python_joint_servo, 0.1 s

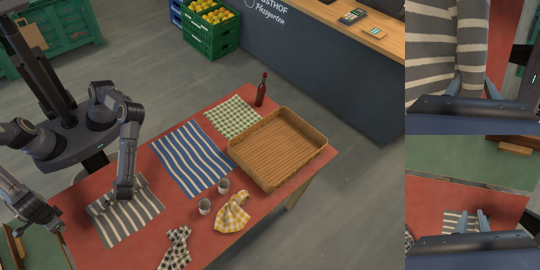R joints 3 33 6 90 -27 61 91, 508 -236 171, 0 0 -100, -97 -25 0, 22. L joints -6 71 17 70 -23 80 -55, 441 30 36, -54 0 -84, -84 1 54, 51. Torso joints 537. Base. Camera 1118 1 1216, -47 36 -80, 62 78 -1
right.servo_j([0.058, 0.578, 0.100, 1.571, -0.468, 1.057, 1.591])
right.gripper.move(0.022)
left.servo_j([-0.102, 1.233, 0.305, 1.228, -0.407, 1.402, -0.954])
left.gripper.move(0.051)
torso.move(0.537)
base.move(0.000, 0.000, 0.000)

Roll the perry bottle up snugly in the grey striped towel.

left.servo_j([-0.104, 1.231, 0.304, 1.227, -0.406, 1.406, -0.953])
left.gripper.move(0.041)
